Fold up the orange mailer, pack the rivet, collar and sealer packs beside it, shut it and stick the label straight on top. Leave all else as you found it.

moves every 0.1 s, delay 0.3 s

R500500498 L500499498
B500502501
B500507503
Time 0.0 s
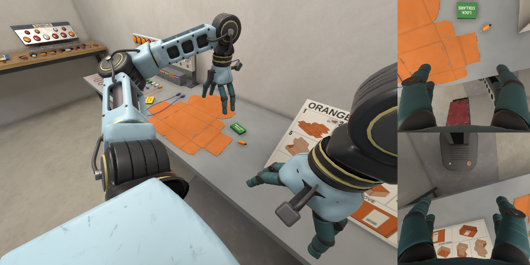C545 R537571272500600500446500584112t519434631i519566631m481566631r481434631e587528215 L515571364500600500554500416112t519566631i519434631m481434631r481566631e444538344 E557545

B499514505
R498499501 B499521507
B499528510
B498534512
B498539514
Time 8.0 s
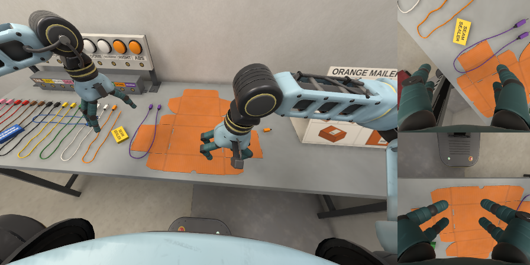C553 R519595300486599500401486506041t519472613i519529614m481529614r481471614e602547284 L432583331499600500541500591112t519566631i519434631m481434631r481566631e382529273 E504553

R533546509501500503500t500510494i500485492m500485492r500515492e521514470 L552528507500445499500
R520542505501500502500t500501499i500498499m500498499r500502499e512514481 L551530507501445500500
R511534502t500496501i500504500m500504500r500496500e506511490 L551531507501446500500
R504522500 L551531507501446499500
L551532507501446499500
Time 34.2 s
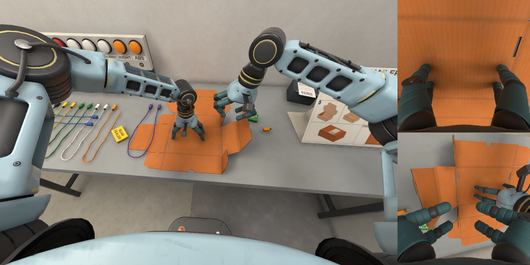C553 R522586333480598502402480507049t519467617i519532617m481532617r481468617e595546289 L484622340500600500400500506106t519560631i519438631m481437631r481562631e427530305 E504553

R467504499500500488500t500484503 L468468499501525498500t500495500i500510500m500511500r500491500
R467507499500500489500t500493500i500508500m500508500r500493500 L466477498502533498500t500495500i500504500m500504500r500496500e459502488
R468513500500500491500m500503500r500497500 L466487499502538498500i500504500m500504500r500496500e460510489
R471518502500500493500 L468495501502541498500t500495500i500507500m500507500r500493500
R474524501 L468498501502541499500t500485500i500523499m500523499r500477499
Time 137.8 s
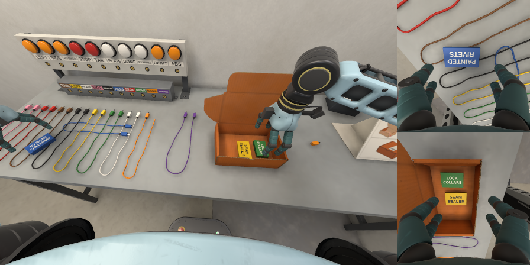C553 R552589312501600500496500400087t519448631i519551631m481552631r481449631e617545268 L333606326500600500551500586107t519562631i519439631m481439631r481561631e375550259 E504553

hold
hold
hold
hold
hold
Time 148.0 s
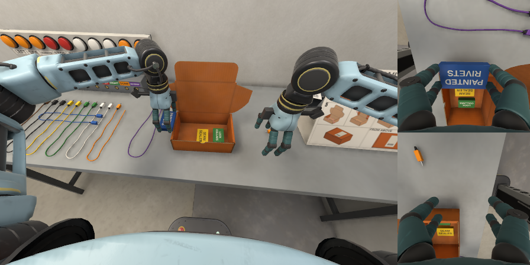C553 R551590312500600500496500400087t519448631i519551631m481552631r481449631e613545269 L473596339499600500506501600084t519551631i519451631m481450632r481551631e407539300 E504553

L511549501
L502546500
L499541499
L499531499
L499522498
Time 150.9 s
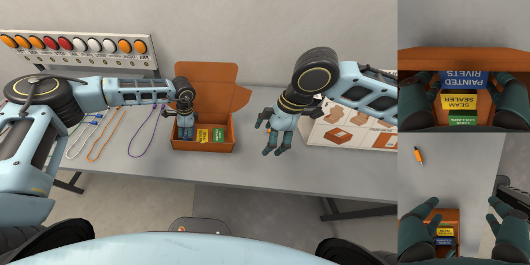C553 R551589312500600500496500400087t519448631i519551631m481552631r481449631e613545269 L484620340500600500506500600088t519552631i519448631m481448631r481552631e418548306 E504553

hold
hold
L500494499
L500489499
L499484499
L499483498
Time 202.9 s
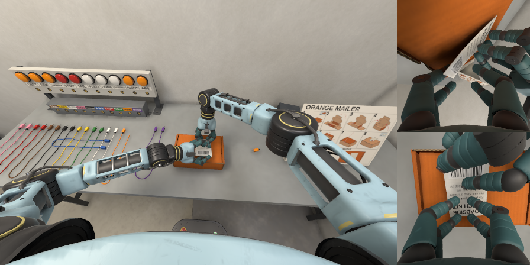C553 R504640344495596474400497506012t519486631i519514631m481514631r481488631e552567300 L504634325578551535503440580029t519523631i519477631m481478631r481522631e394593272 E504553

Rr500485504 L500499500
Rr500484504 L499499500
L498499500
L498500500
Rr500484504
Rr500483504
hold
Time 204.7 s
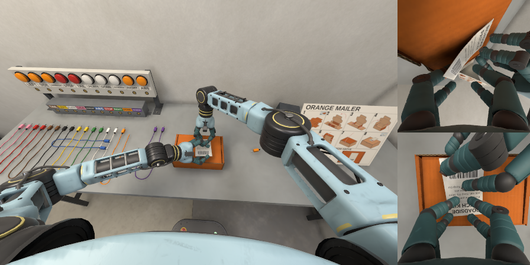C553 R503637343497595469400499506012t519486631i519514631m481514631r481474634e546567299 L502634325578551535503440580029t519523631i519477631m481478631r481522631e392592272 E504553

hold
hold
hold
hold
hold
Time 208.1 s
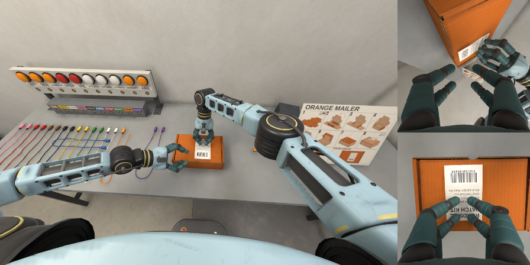C553 R502640343498595468400500506012t519486631i519514631m481514631r481485631e545568299 L473626315578554531505445583029t519523631i519477631m481478631r481522631e373565257 E504553

Rr500502500 L446490505
L458491504498500499500
L474494503
hold
hold
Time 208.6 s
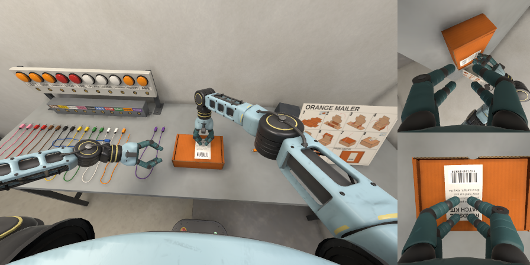C553 R502640343498595468400500506012t519486631i519514631m481514631r481485631e545568299 L449622316578556528505449586029t519523631i519477631m481478631r481522631e370551248 E504553

hold
hold
hold
hold
Rm500501501 L500500501
Rr500503500
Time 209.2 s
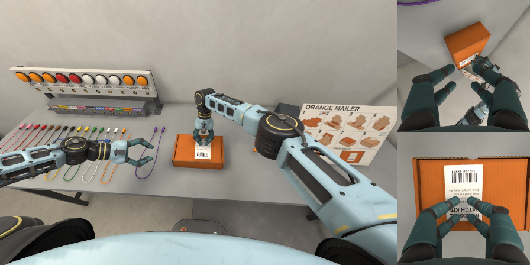C553 R502640343498595468400500506012t519486631i519514631m481514631r481485631e545568299 L446622317578556528505450586029t519523631i519477631m481478631r481522631e370550246 E504553

L501500501
L501500501
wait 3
R501498496501500500500
R501492492504500500500e526490506
R500490478508500500500e546484507
R500491463512500500500r500499500
R500499459512500500500m500500499r500498500
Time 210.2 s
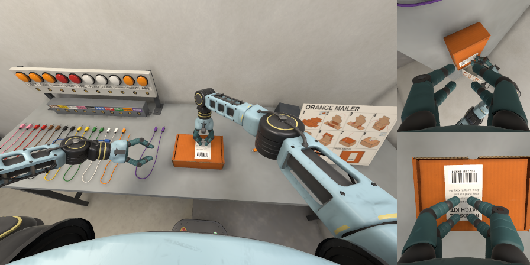C553 R502639342499595469400500506012t519486631i519514631m481514631r481486631e548567299 L446622317578556528505450587029t519523631i519477631m481478631r481522631e370550246 E504553

R500507467511500500500m500499499
R500512481
R500512492
R500509497
R501504498
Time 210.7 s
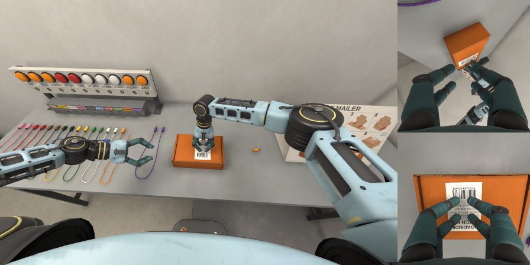C553 R502639331499599485400500506012t519486631i519514631m481515631r481486631e564563300 L446621317578556528505450586029t519523631i519477631m481478631r481522631e370549246 E504553

R502497497
R501490495
R500487482
R499488468e514489499
R500497467e511493499
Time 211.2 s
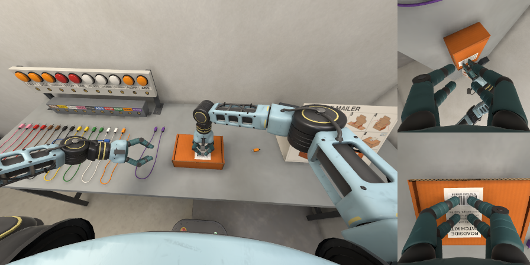C553 R502640329499599486400500506012t519486631i519514631m481514631r481486631e565563300 L446622317578556528505450587029t519523631i519477631m481478631r481522631e370550246 E504553

R500506475500500500500e505500499
R500512487
R501514494
R501510498
hold
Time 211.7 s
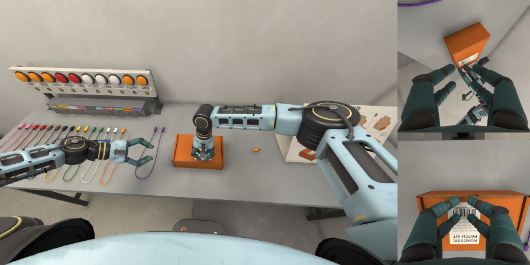C553 R501639320499599486400500506012t519486631i519514631m481514631r481486631e569561300 L446622317578556528505450586029t519523631i519477631m481478631r481522631e370550246 E504553

hold
L501500499
hold
hold
R501491499t500489500i500512500m500513500r500488500
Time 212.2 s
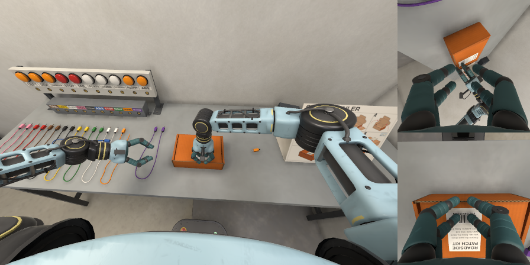C553 R501641320499599487400500506012t519486631i519514631m481514631r481486631e569562300 L446622317578556528505450586029t519523631i519477631m481478631r481522631e370550246 E504553

R504478499t500477500i500524500m500528499r500472499
R517466497501500500500t500479500m500526499r500474499
R534462493503500500500m500514500r500486500
R552468490504500500500m500503500
R565475489505500500500r500501500e561479476
R573481488505500500500r500501500e564481468
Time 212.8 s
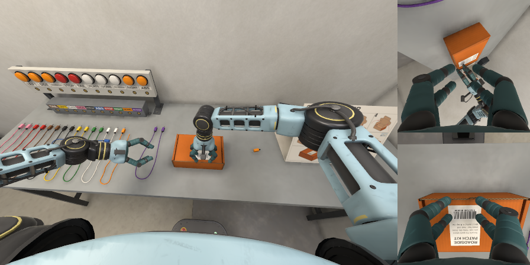C553 R504634319499599487400500506053t519465631i519534631m481538631r481463631e575558298 L446622317578556528505450587029t519523631i519477631m481478631r481522631e370550245 E504553

R574484488506500499500
R571486488505500499500
R565487488505500499500
R553489490504500499500
R540492492
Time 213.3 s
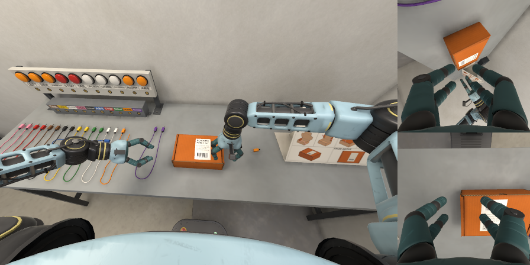C553 R530625316499600495400499506059t519462631i519537631m481538631r481462631e600551285 L446622317578556528505450586029t519523631i519477631m481478631r481522631e370550246 E504553

R525496495
hold
R505499499
hold
hold
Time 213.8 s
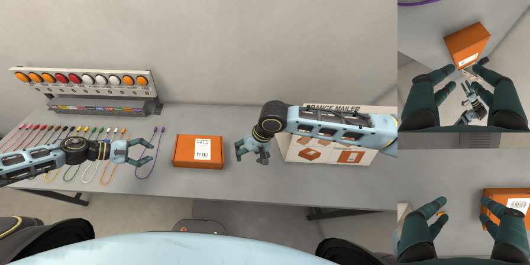C553 R547622313499600500400499506059t519462631i519537631m481538631r481462631e611550274 L445622317578556528505450586029t519523631i519477631m481478631r481522631e369550246 E504553

hold
hold
hold
hold
hold
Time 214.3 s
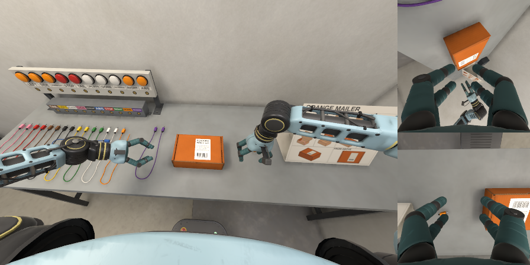C553 R548621313500600500400500506059t519462631i519537631m481538631r481462631e611550273 L446622317578556528505450586029t519523631i519477631m481478631r481522631e370550246 E504553

hold
hold
hold
hold
hold
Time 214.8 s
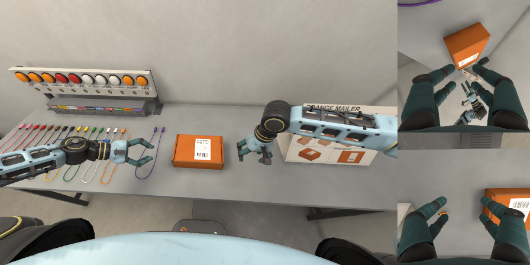C553 R548621313500600500400500506059t519462631i519537631m481538631r481462631e611550273 L446622317578556528505450587029t519523631i519477631m481478631r481522631e370550246 E504553

done
